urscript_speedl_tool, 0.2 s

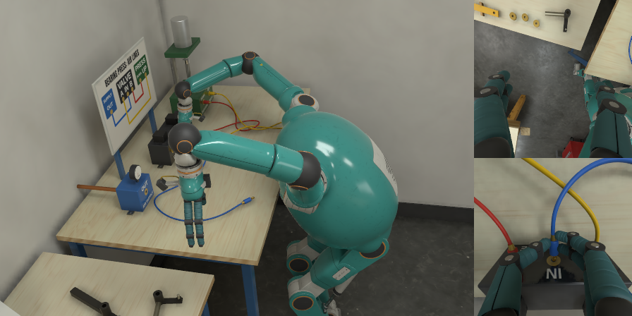R -318 1106 1790, -9 100 2, -23 0 -97, 7, tips 0 -12 144, 12 10 146, -12 13 146. L -171 804 926, 0 100 0, 5 0 100, 126, tips 0 75 145, 12 -74 147, -12 -74 147. Base. Camera 1989, -5 56 83, 100 10 0

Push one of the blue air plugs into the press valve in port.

speedl(in_tool([-0.041, -0.002, 0.004, 0.00, 0.00, 0.00]), a=5) # right
rq_move(255) # right
set_thumb([0.000, 0.000, 0.000]) # right
set_index([0.000, 0.000, 0.000]) # right
set_middle([0.000, 0.000, 0.000]) # right
speedl(in_tool([0.000, 0.000, 0.000, 0.00, 0.00, 0.00]), a=5) # left
rq_move(0) # left
set_thumb([0.000, 0.000, 0.000]) # left
set_index([0.000, 0.000, 0.000]) # left
set_middle([0.000, 0.000, 0.000]) # left
set_base([0.000, 0.000, 0.00])
